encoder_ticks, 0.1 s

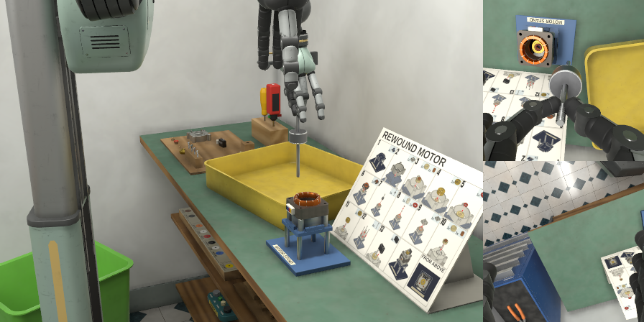R joints 8 133 -14 105 -74 40 12, 363 -561 1348, 0 0 -100, 0 100 0, 126, tips 0 -75 145, 23 74 147, 0 74 147, -23 74 147. L joints 104 12 -106 105 -70 8 110, 464 -17 1143, 2 -6 -100, -28 96 -6, 1, tips 0 9 145, 23 -79 145, 0 -9 146, -23 -78 145. Torso joints 935. Base. Camera 242 -1492 1528, 6 94 -32, 100 -7 -3
2138,3560,1890,3243,1208,2501,2190,126,0,-75,145,23,74,147,0,74,147,-23,74,147,3230,2179,842,3237,1247,2142,3294,1,0,9,145,23,-79,145,0,-9,146,-23,-78,145,935,0,0,2048

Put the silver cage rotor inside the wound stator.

2140,3560,1891,3245,1208,2501,2191,126,0,-75,145,23,74,147,0,74,147,-23,74,147,3224,2093,846,3153,1252,2155,3301,0,0,-14,132,23,-79,145,0,26,123,-23,-77,145,935,0,0,2048
